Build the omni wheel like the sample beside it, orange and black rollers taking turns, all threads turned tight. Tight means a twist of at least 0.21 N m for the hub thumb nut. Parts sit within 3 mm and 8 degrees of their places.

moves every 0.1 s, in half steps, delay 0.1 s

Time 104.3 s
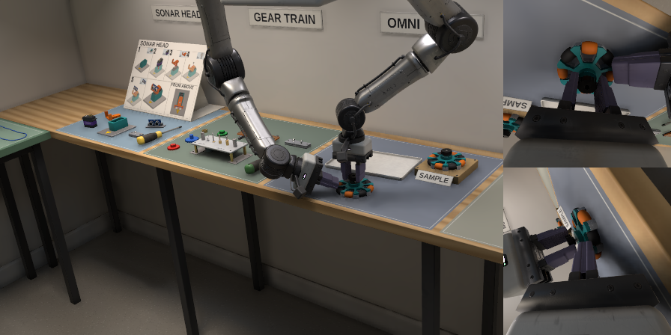C523 R539688645590543494457590503000e467613701 L550685645500600500422500563029e613587640

L498502500500604502500e502532413
L498502500500604500500
L498502500500604500500
L498502500500606500500
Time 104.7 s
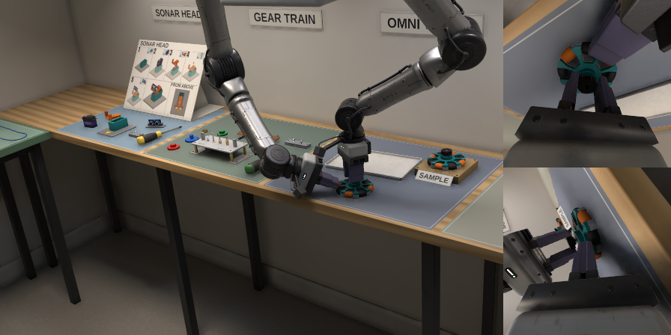C523 R539688645590543495457590503000e467613701 L550685645500600500487500599029e614593622

L498500500500604500500
L498500500500604500500
L498500500500604500500
L498500500500604502500e469522436
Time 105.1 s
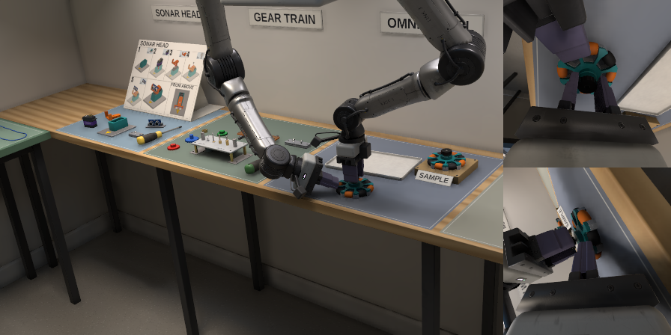C523 R539688645590543495457590503000e467613701 L550685645500600500567500574029e609599605

L498500500500604502500
L498500500500604500500
L498500500500604500500
L498500500500604500500
